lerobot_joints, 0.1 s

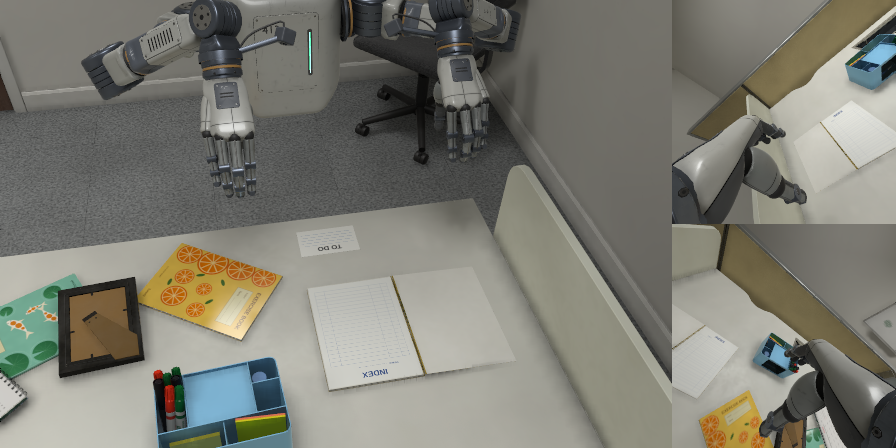R joints 99 35 -63 92 -113 100 -131, 515 -127 1113, 0 0 -100, 100 0 0, 96, tips 15 -12 123, 21 106 124, 4 106 125, -13 107 122, -28 104 102. L joints 92 61 -59 110 73 -92 43, 470 227 1086, 6 0 -100, -100 3 -6, 89, tips 15 4 125, 21 -97 127, 4 -104 125, -12 -101 122, -28 -100 104. Torso joints 524. Camera 1342 -150 1760, -71 15 -69, 19 98 1
{"right_j1.pos": 98.9, "right_j2.pos": 35.0, "right_j3.pos": -63.1, "right_j4.pos": 91.5, "right_j5.pos": -112.7, "right_j6.pos": 99.7, "right_j7.pos": -130.8, "right_grip.pos": 100, "right_thumb_x.pos": 14.9, "right_thumb_y.pos": -12.0, "right_thumb_z.pos": 123.1, "right_index_x.pos": 21.1, "right_index_y.pos": 105.6, "right_index_z.pos": 124.3, "right_middle_x.pos": 3.9, "right_middle_y.pos": 106.3, "right_middle_z.pos": 125.3, "right_ring_x.pos": -12.6, "right_ring_y.pos": 106.7, "right_ring_z.pos": 121.6, "right_little_x.pos": -28.2, "right_little_y.pos": 104.3, "right_little_z.pos": 102.2, "left_j1.pos": 91.9, "left_j2.pos": 60.6, "left_j3.pos": -58.6, "left_j4.pos": 109.9, "left_j5.pos": 73.0, "left_j6.pos": -92.2, "left_j7.pos": 42.7, "left_grip.pos": 93, "left_thumb_x.pos": 15.2, "left_thumb_y.pos": 3.6, "left_thumb_z.pos": 125.1, "left_index_x.pos": 20.8, "left_index_y.pos": -97.0, "left_index_z.pos": 126.8, "left_middle_x.pos": 4.0, "left_middle_y.pos": -103.6, "left_middle_z.pos": 125.3, "left_ring_x.pos": -12.4, "left_ring_y.pos": -100.6, "left_ring_z.pos": 121.6, "left_little_x.pos": -28.1, "left_little_y.pos": -100.5, "left_little_z.pos": 104.4, "t1.pos": 523.6}

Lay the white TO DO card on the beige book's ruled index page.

{"right_j1.pos": 98.9, "right_j2.pos": 35.0, "right_j3.pos": -63.1, "right_j4.pos": 91.5, "right_j5.pos": -112.7, "right_j6.pos": 99.7, "right_j7.pos": -130.9, "right_grip.pos": 100, "right_thumb_x.pos": 14.9, "right_thumb_y.pos": -12.0, "right_thumb_z.pos": 123.1, "right_index_x.pos": 21.1, "right_index_y.pos": 105.6, "right_index_z.pos": 124.3, "right_middle_x.pos": 3.9, "right_middle_y.pos": 106.3, "right_middle_z.pos": 125.3, "right_ring_x.pos": -12.6, "right_ring_y.pos": 106.7, "right_ring_z.pos": 121.6, "right_little_x.pos": -28.2, "right_little_y.pos": 104.3, "right_little_z.pos": 102.2, "left_j1.pos": 86.2, "left_j2.pos": 61.5, "left_j3.pos": -60.1, "left_j4.pos": 118.1, "left_j5.pos": 66.4, "left_j6.pos": -85.8, "left_j7.pos": 49.1, "left_grip.pos": 89, "left_thumb_x.pos": 15.2, "left_thumb_y.pos": 1.6, "left_thumb_z.pos": 124.1, "left_index_x.pos": 20.8, "left_index_y.pos": -98.0, "left_index_z.pos": 124.8, "left_middle_x.pos": 4.0, "left_middle_y.pos": -98.0, "left_middle_z.pos": 125.3, "left_ring_x.pos": -12.4, "left_ring_y.pos": -95.6, "left_ring_z.pos": 121.6, "left_little_x.pos": -28.1, "left_little_y.pos": -96.5, "left_little_z.pos": 106.4, "t1.pos": 523.6}
